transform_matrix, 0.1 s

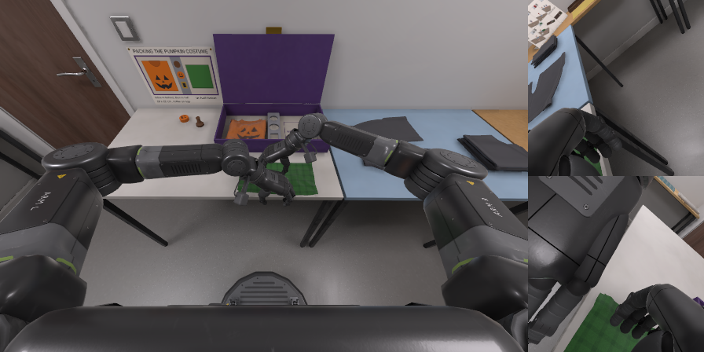R 478 -38 915, 0 0 -100, 0 100 0, 52, tips 15 13 124, 21 80 125, 4 81 125, -12 81 122, -27 83 109. L 354 -37 916, 0 -1 -100, 0 100 -1, 52, tips 15 -13 124, 21 -80 125, 4 -80 125, -13 -81 122, -28 -83 109. Base. Head 0 52. Camera 74 0 1424, 61 0 -80, 0 -100 0
right matrix: -1.000 0.004 -0.003 0.478 0.004 1.000 0.000 -0.038 0.003 0.000 -1.000 0.915; gripper: 0.052; thumb: 0.015 0.013 0.124; index: 0.021 0.080 0.125; middle: 0.004 0.081 0.125; ring: -0.012 0.081 0.122; little: -0.027 0.083 0.109
left matrix: -1.000 0.000 0.000 0.354 0.000 1.000 -0.005 -0.037 0.000 -0.005 -1.000 0.916; gripper: 0.052; thumb: 0.015 -0.013 0.124; index: 0.021 -0.080 0.125; middle: 0.004 -0.080 0.125; ring: -0.013 -0.081 0.122; little: -0.028 -0.083 0.109
base: 0.000 0.000 0.000
head: -0.001 0.906

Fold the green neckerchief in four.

right matrix: -1.000 0.004 -0.003 0.477 0.004 1.000 0.000 -0.037 0.003 0.000 -1.000 0.916; thumb: 0.015 0.014 0.124; little: -0.027 0.084 0.109
left matrix: -1.000 -0.001 0.000 0.353 -0.001 1.000 -0.007 -0.037 0.000 -0.007 -1.000 0.916; index: 0.021 -0.081 0.125; ring: -0.013 -0.080 0.122; little: -0.027 -0.082 0.109
base: 0.004 -0.001 0.000
head: 0.001 0.906
